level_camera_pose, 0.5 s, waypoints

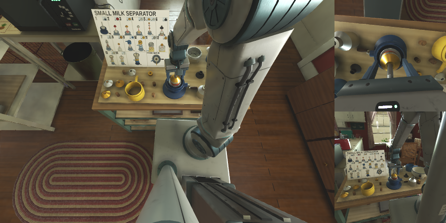R 45 546 414, 1 100 0, -99 1 -16, 69. Base. Head 3 69. Camera 678, 0 93 36, 100 0 0
R511636354501600500401501484069 B500500500 E500500

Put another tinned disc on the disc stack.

R508620355500600500402500482069
